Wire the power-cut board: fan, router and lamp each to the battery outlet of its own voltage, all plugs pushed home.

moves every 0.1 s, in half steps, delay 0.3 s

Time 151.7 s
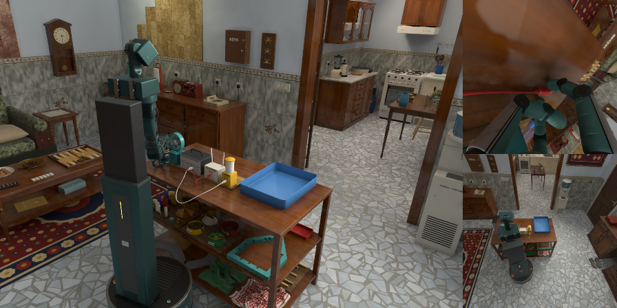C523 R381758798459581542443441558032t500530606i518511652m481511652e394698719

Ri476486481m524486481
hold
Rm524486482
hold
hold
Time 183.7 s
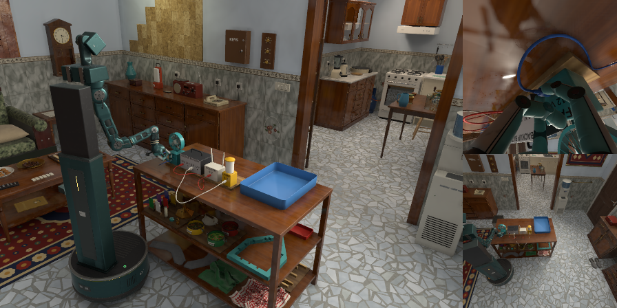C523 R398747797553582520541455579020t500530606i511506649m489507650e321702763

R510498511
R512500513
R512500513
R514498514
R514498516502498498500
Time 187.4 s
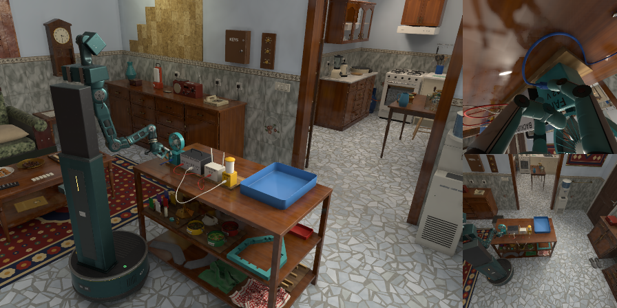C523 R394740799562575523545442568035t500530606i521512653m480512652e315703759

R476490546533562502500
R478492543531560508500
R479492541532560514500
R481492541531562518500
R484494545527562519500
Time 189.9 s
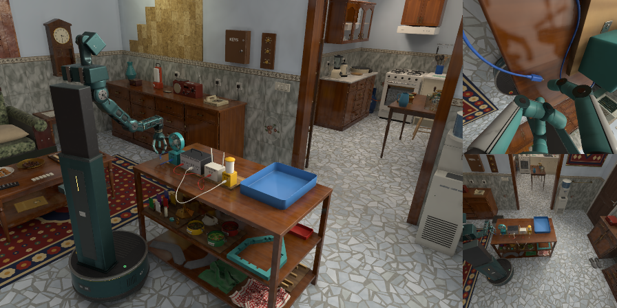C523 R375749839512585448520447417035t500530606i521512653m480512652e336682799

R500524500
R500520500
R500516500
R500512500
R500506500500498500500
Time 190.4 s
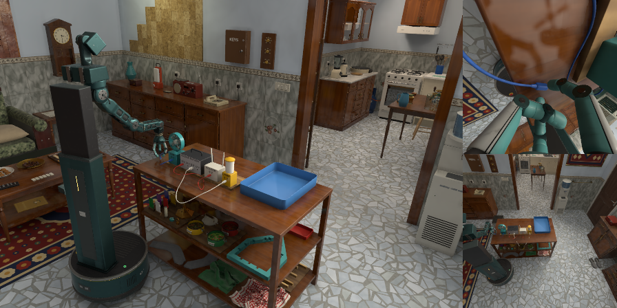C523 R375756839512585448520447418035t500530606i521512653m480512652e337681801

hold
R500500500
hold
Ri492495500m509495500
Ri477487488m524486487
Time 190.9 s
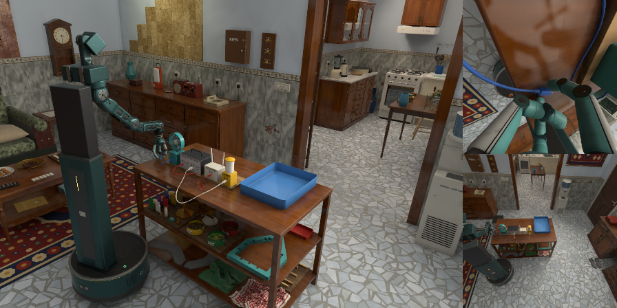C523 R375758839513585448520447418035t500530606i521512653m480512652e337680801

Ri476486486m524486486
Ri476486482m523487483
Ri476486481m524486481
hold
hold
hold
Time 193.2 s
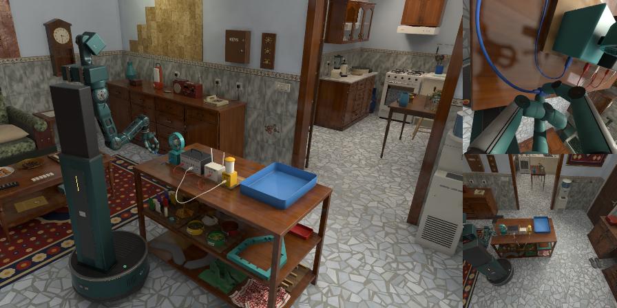C523 R373734803551583476556447436020t500530606i512507649m490506649e312704758

R566494404479444483500
R575498415476442485500
R584502424472442488500
R589502429467442492500
R592500433465444497500
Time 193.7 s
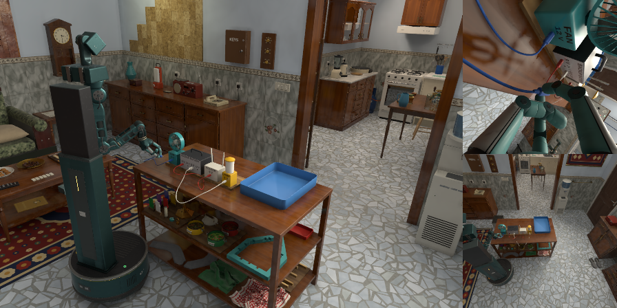C523 R388731777572569497567429477020t500530606i512507649m490506649e303704751

R594500435464444501500
R596502438469444506500
R602504452478446515500
R608506463489448524500
R602508478494454527500
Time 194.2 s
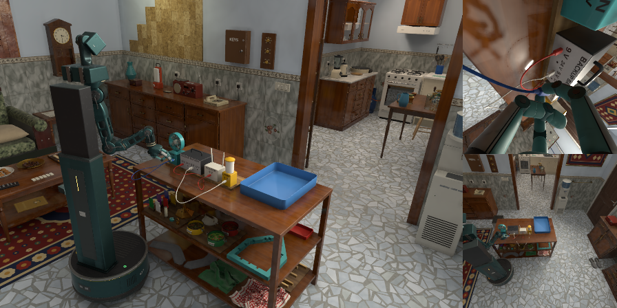C523 R412731760571569516562428532020t500530606i512507649m490506649e323702752

R587510488493462523500
R573514500494470513500
R559518506497480505500
R544516510498486500500
R530512510500492498500
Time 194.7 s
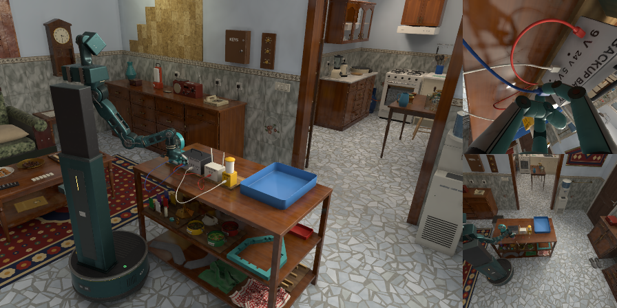C523 R438735753544583535553444564020t500530606i512507649m490506649e357687748

R515508506500496498500
R505504503
hold
hold
hold
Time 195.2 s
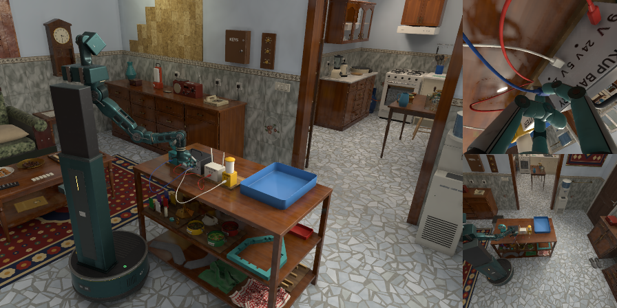C523 R445738755541583538548445568020t500530606i512507649m490506649e364681748

hold
R500508502
R500518502
R501526504
R501530506
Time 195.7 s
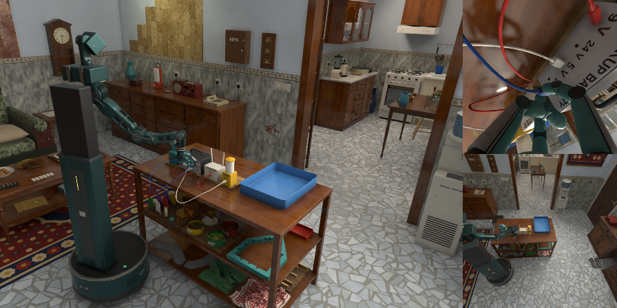C523 R445738755542583538548445568020t500530606i512507649m490506649e364681748

R501528506500498500500
R501524506
R503518506
R503512504
R502506502
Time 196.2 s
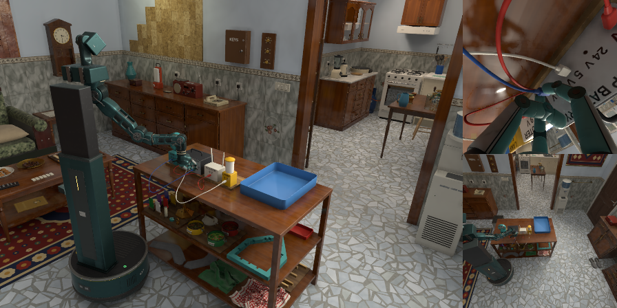C523 R446745756541583538547445569020t500530606i512507649m490506649e364680749

hold
hold
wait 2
R501500504
R503500506
R507498507
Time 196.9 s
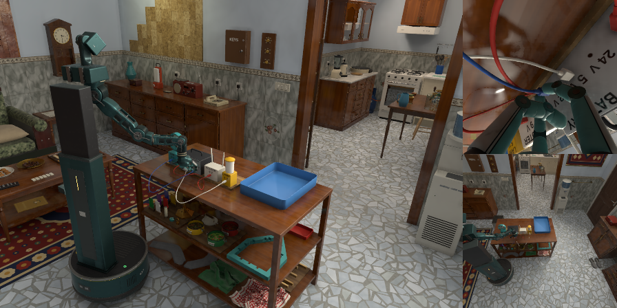C523 R446747757541583538547445569020t500530606i512507649m490506649e365679749

R507498507
R505500509
R505500509
R507500509
R507498509
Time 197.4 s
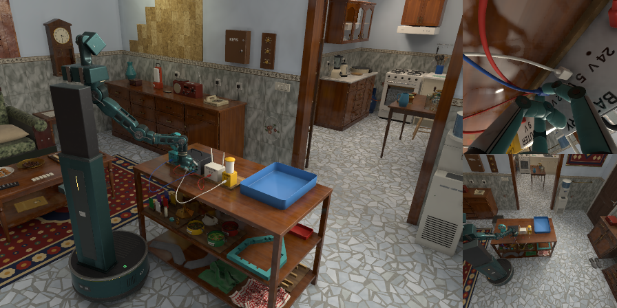C523 R447747759541583538547445569020t500530606i512507649m490506649e367678750

R510498511
R512500514
R512500516
R515500518
R515500520
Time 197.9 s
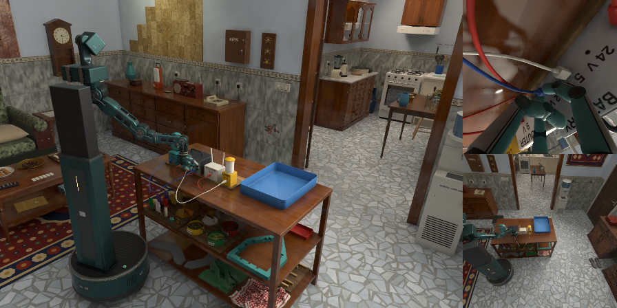C523 R448747760541583538548445569020t500530606i512507649m490506649e369676751

R517498524
R520500526
R520500526
hold
R508502511
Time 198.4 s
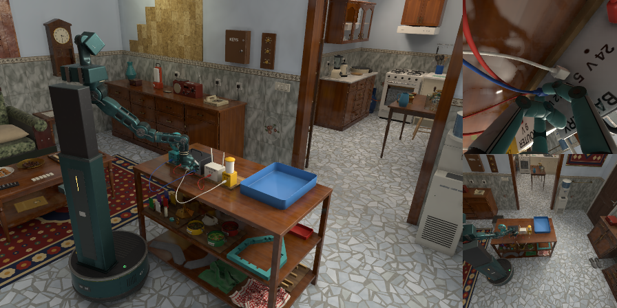C523 R450746762541583538547445569020t500530606i512507649m490506649e371673752

hold
hold
R503500506
R500498500
R498500498
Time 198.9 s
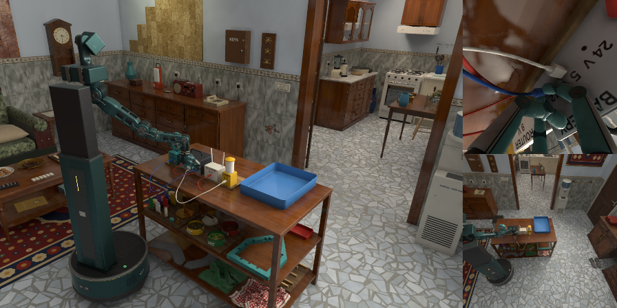C523 R450747762541583538547445569020t500530606i512507649m490506649e371673752

hold
hold
hold
hold
Ri509505499m492505498
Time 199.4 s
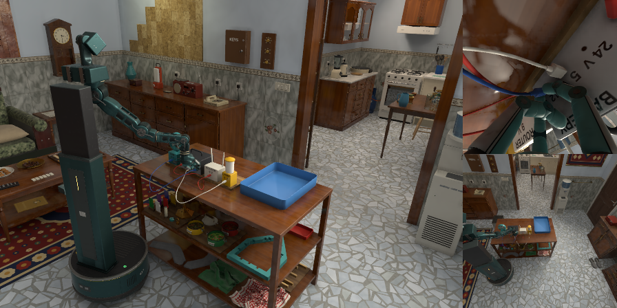C523 R450746762541583538547445569020t500530606i512507649m490506649e370675752

Ri513507498m488507498
R500498500i512507497m488507497
Ri510506499m486508499
Ri499500503m497502503
Ri489494503m502499504
Ri487493503m506497504
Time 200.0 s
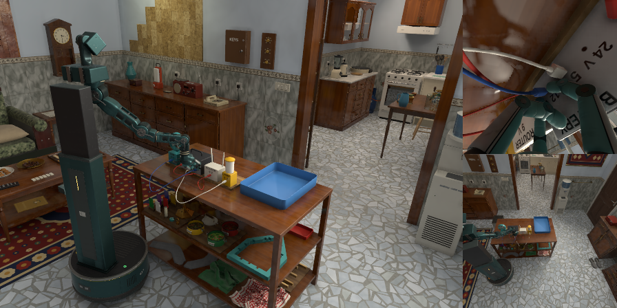C523 R450746762541583538547445569038t500530606i523513646m478512646e370675752

Ri489494502m508495503
Ri499499502m505497502
Ri504502502m502499501
Ri509505501
Ri506504500
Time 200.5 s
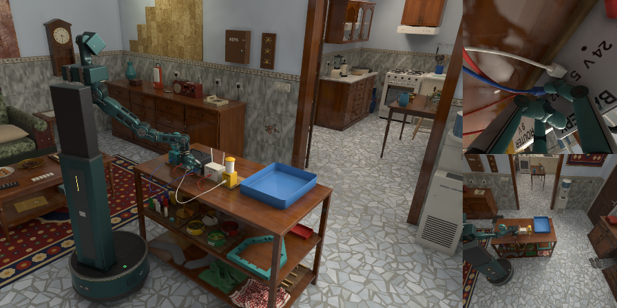C523 R450746762541583538547445569027t500530606i513507651m483510651e370675752

Ri502501500
R498502498i498499500
R495502495502500500500i497498500
R490504489i498499500
R488506486504500497500m500500501
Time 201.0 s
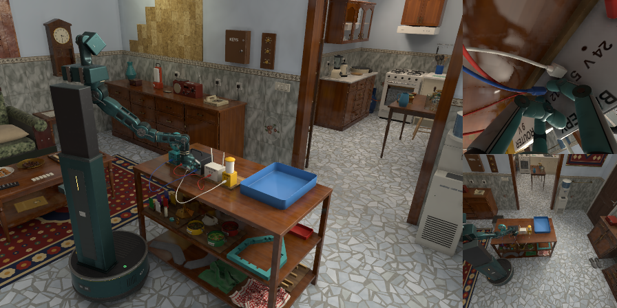C523 R450746762541583538547445569032t500530606i519511652m482510652e370675752

R488508486
R490506487504500497500
R495504491
Ri500500501
hold
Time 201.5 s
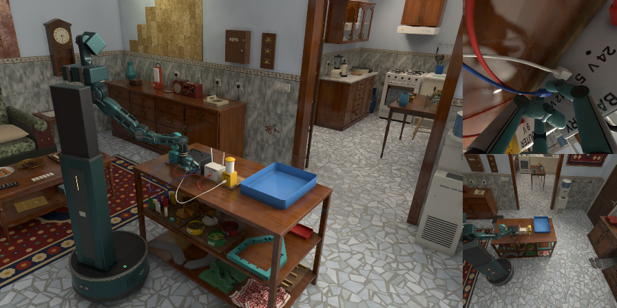C523 R447748759542581540546442567030t500530606i517510652m482510652e366679749

hold
Ri501501500m514492497
Ri495497500m524486485
Ri477487486m523487485
Ri475485483m519489484
Ri474485483m522487479
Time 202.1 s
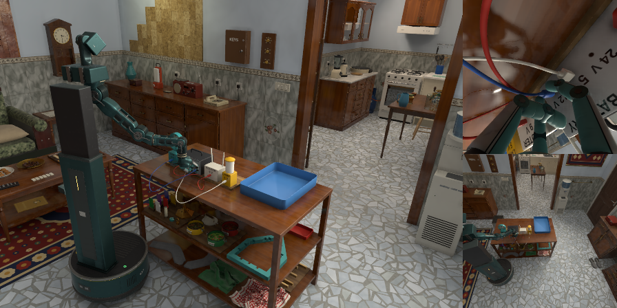C523 R447748758543581541546442567026t500530606i517510653m488507652e366679749

hold
hold
hold
hold
Ri479488491m506496493
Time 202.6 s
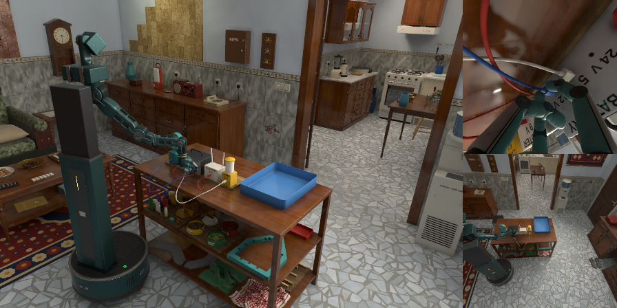C523 R447748758543581541546442567020t500530606i517510653m495503647e366679749

Rm501499496
Rm496503499
Rm493504501
Ri482490491m494503503
Ri485491492m499501503
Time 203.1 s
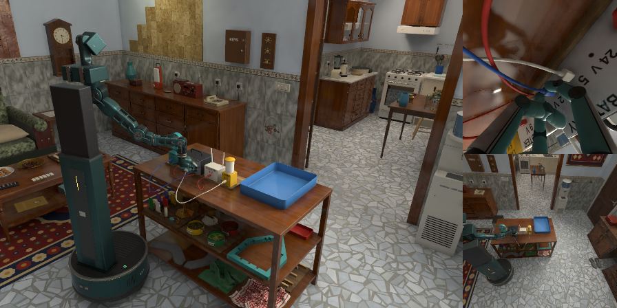C523 R447748758543581541546442567021t500530606i513508653m490506647e366679749

hold
hold
hold
hold
hold
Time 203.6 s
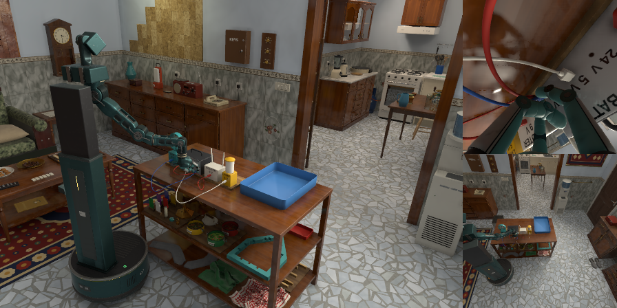C523 R447748758543581541546442567021t500530606i499500647m478513654e366679749

Rm505497499
Rm519489495
hold
hold
Ri494497495
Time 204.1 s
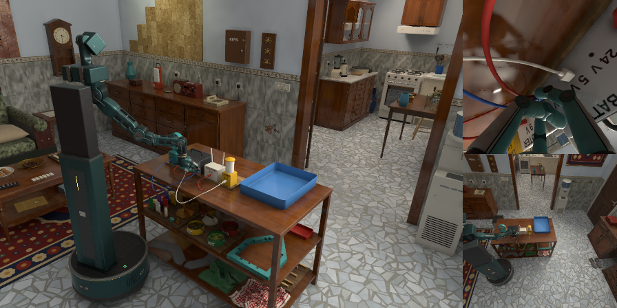C523 R447748758543581541546442567020t500530606i499499647m479512655e366679749

Ri493496495
hold
hold
hold
Ri492496490m516491494
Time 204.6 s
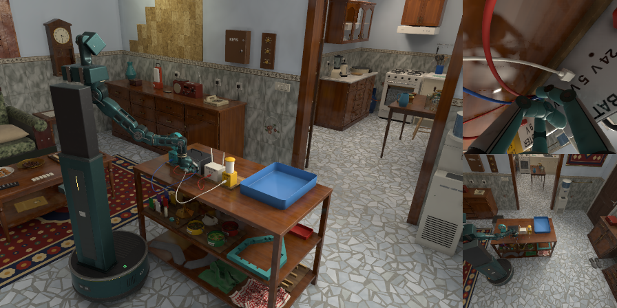C523 R447748758543581541546442567019t500530606i501500648m480512656e366679749

Rm519489491
hold
Ri493496493
Ri494496495
hold
hold
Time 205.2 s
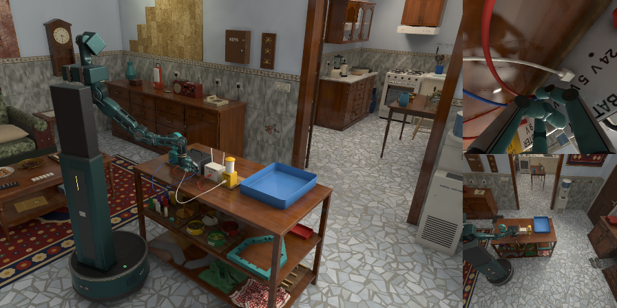C523 R447748758543581541546442567019t500530606i501500645m480512656e366679749

hold
hold
R495500497
R493500495502502500500
R491498495506510501500
R492496497512518502500
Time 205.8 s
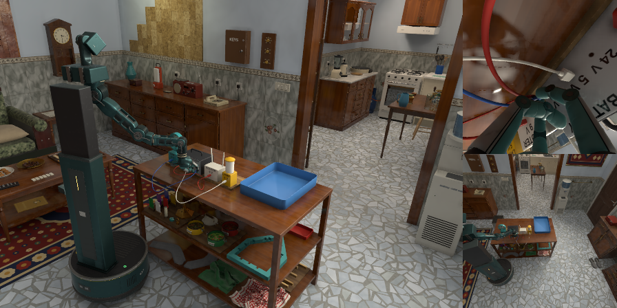C523 R446748758543581541546442567019t500530606i501500645m480512656e365679749

R490498499517522504500
R490498499519522505500
R492496501517522504500
R495498505515520504500
R497498506515518504500
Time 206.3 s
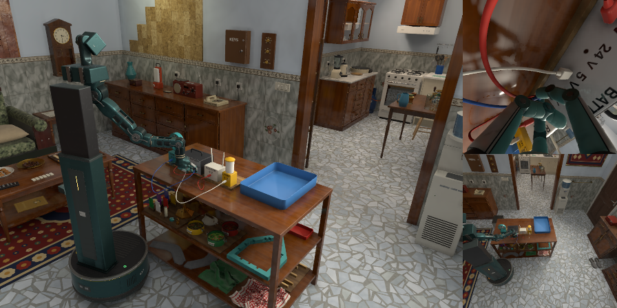C523 R444747757548577543558436550019t500530606i501500645m480512656e362682747

R497498506515518504500
R497498506515520504500
R497498506514518502500
R499498504508510501500
hold
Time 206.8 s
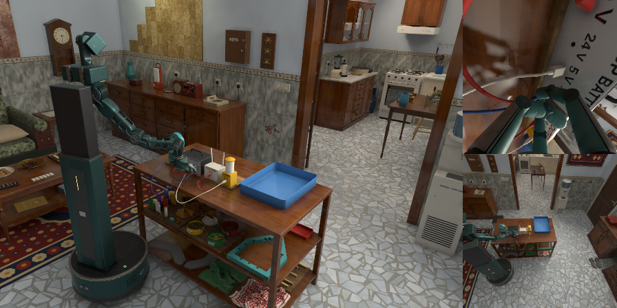C523 R444747759552573544567433532019t500530606i501500645m480512656e360684746

hold
R500500500500500500500
hold
R500500502
R503500506
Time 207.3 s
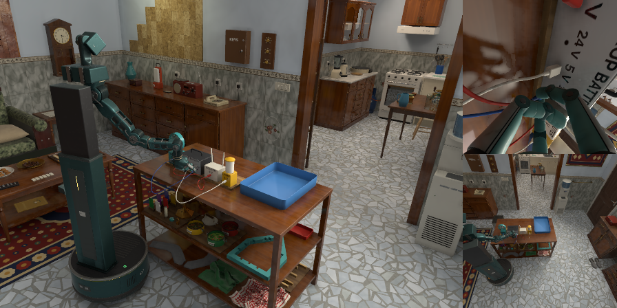C523 R444747759554572544568432527019t500530606i501500645m480512656e359684746

R505500507
R505498507
R505500505
R505500503
R503500504
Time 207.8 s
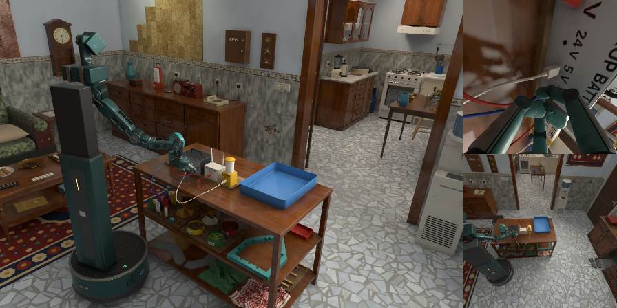C523 R444747761554572544568432527019t500530606i501500645m480512656e360684746

R503498506
R505498507
R505498507
R505500509
hold
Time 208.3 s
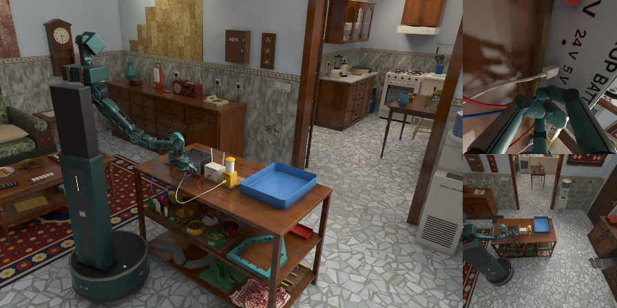C523 R445747761554572544568432527020t500530606i499500644m480512656e361683746

R503500506
hold
hold
R500500500
hold
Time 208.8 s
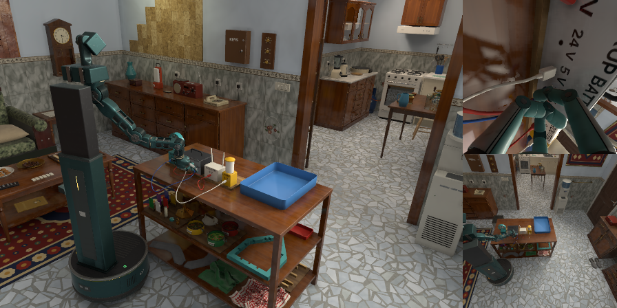C523 R446747762554572544568432527022t500530606i496498641m479512656e362682747

hold
R499492494
R498482486
R498474474500506502500
R497470466499512504500
R496472458497524506500
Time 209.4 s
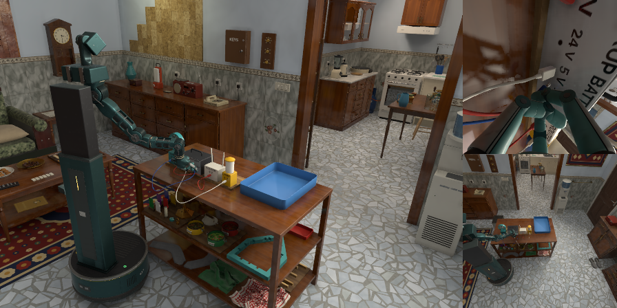C523 R446745761554572544568432527023t500530606i494496639m481511656e362683746

R496476454493536509500
R494484456493542511500
R495492460494542513500
R495500462496544513500
R497502462496544513500
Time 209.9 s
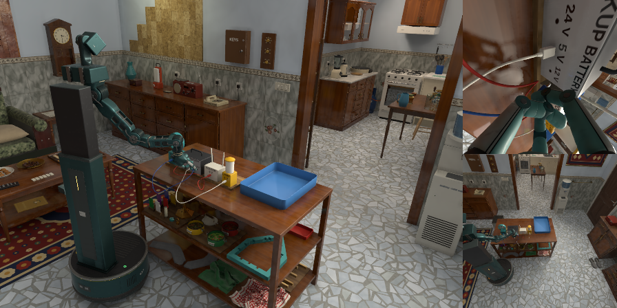C523 R445739751558576530576437514023t500530606i494496639m481511656e360684744

R497506464498542512500
R499508466498542512500
R502510469500542514500
R502512473500540514500
R503512479501534510500
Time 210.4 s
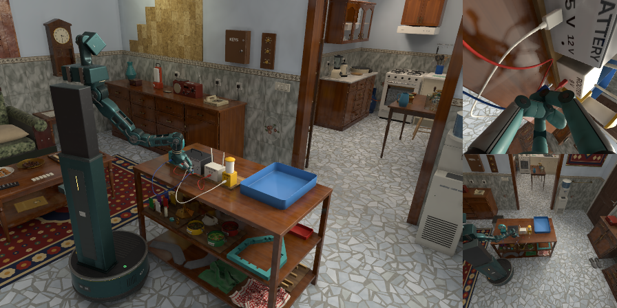C523 R444740740555584503583447481024t500530606i491495636m482510656e362682744

R502510486501524506500
R499506492501512504500
hold
hold
hold
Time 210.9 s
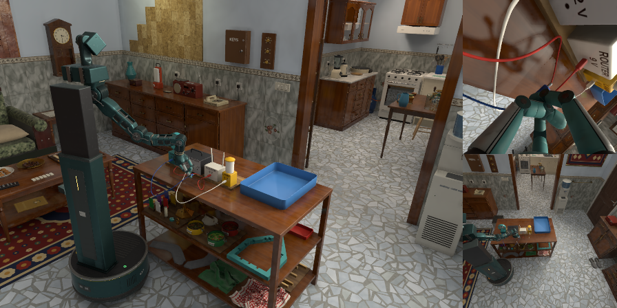C523 R444743735547588490579454460024t500530606i491495636m482510656e366678742

R500504500
R500518500e500518500
R500534500e500536500
R500546500e500546500
R502550500e500544500
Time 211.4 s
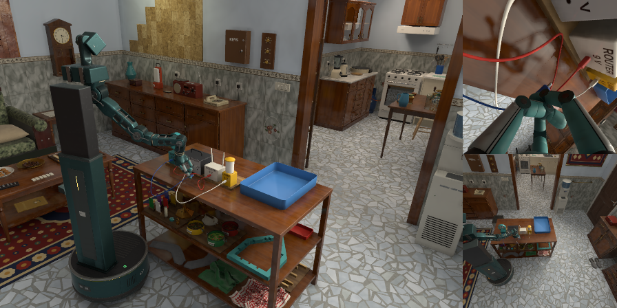C523 R444744734546588490579454460024t500530606i491495636m482510656e367678742

R500546500e500544500
R500534500e498544500
R500516500
hold
hold
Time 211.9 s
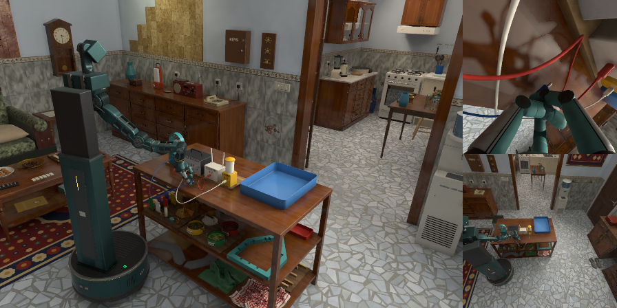C523 R444757734546588490579454460024t500530606i491495636m482510656e367690742

hold
hold
Ri499500500m487508500
Rm483510499
Rm484509499
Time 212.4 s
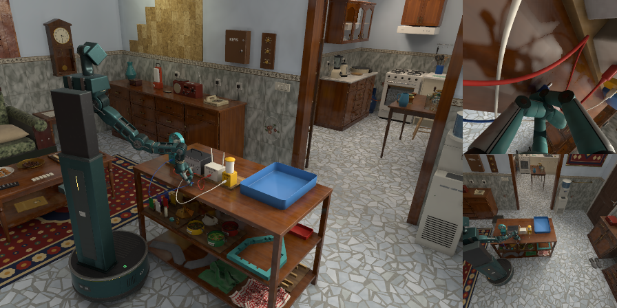C523 R444757734546588490579454460024t500530606i491495636m482510656e367691742

Rm489507499
Rm500500499
Rm504498499
Rm505497499
Ri501500500m504498499
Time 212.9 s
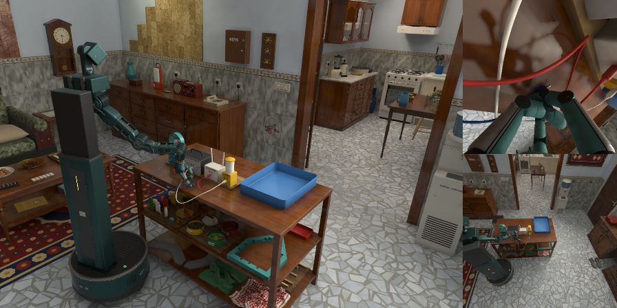C523 R444757734546588490579454460036t500530606i490494636m467519654e367691742

Rm502499499
hold
hold
R498484500
R498470498500498500500
R497470494498480498500
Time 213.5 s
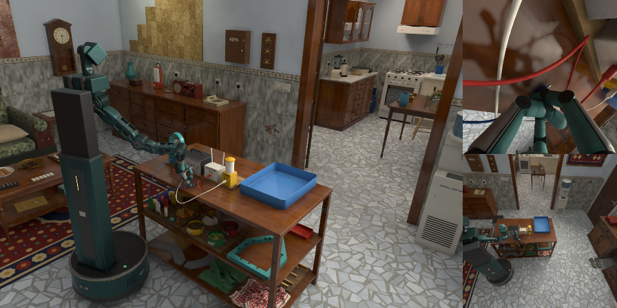C523 R444757734546588490579454460032t500530606i491495636m472516653e367691742

R497480490494460497500
R496490488493446495500
R496494488493440493500
R496496488493438493500
R498496488493438493500
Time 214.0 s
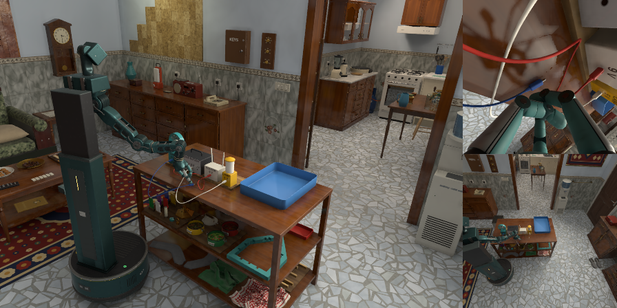C523 R444751733550587499585451482032t500530606i491495636m472516653e365692741

R500496488495438493500
R500496488495440491500
R501498490497452492500
R499498492497464494500
R500498498500480498500
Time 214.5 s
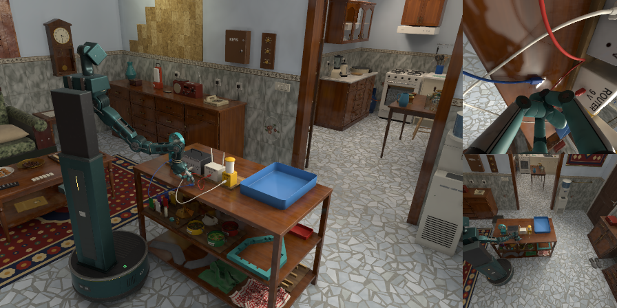C523 R444750730549583525576445535032t500530606i491495636m472516653e364693738

hold
hold
Ri510506511m508495500
Ri523513515
Ri523513513
Ri521512508
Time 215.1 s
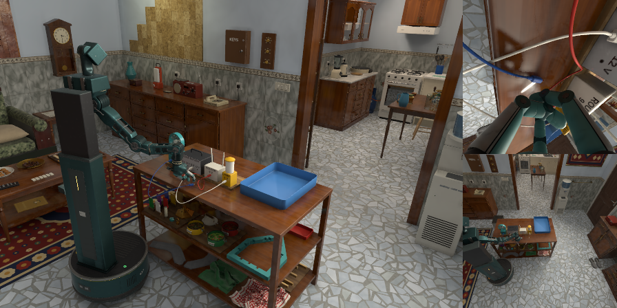C523 R443749730547583530570444544030t500530606i492496638m473516653e365692736

hold
Ri507504502
hold
hold
hold
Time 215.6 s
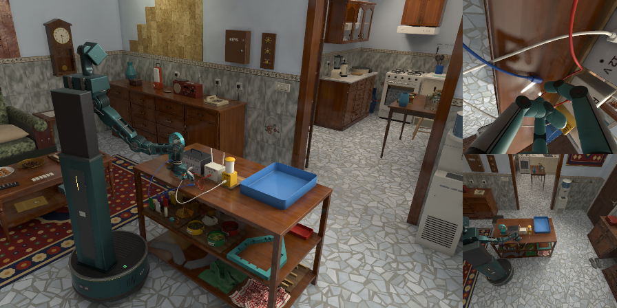C523 R443749730547583530570444544034t500530606i519511652m480512653e365692736

R498512500500502500500
R498526502498504500500
R499530504498506500500
R498526502
R498524502500504502500
R498520502500504502500
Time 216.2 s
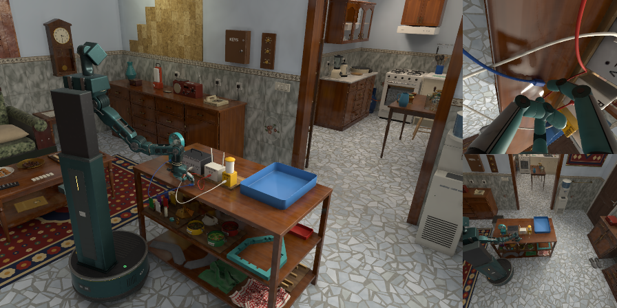C523 R443754730548583528572445542034t500530606i520511652m480512653e364692737

R500514502
R498510500498502500500
hold
hold
R500500500
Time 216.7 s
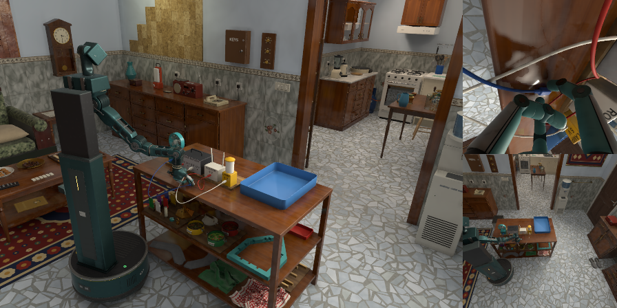C523 R443758730548584527573445541034t500530606i520511652m480512653e365692737

hold
Ri491495500m508495499
Ri476486487m524486488
Ri475486485m525486485
Ri475486482m524486482
Ri476486481m524486481
hold
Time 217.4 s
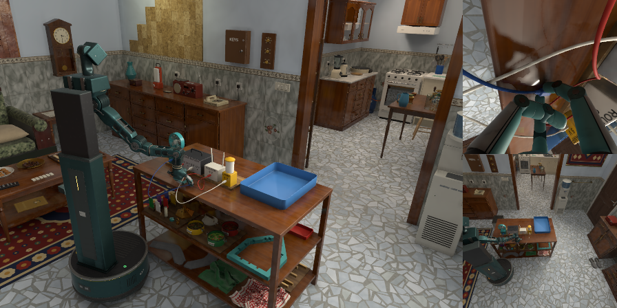C523 R443758730548584526573445541021t500530606i511506650m488507650e365692737

hold
hold
hold
hold
R500484500
R500466502
